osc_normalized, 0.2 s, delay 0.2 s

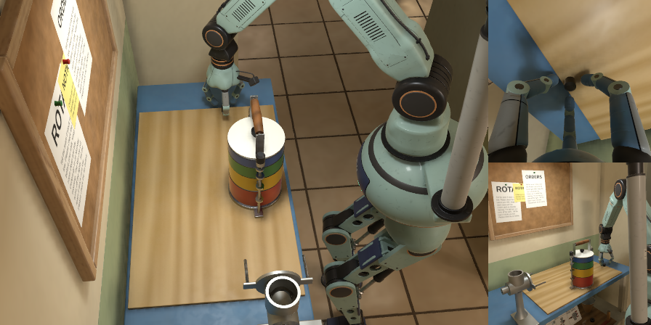R 447 -160 35, -1 0 -100, 77 64 -1, 42, tips 0 -29 146, 25 15 146, -25 14 147. Base. Camera 334 947 1095, 3 -64 -76, -100 -5 0

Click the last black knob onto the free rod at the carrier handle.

[0.000, 0.000, 0.000, 0.000, 0.000, 0.000, 0.42, 0.000, 0.000, 0.000, 0.000, 0.000, 0.000, 0.000, 0.000, 0.000, 0.000, 0.000, 0.000]
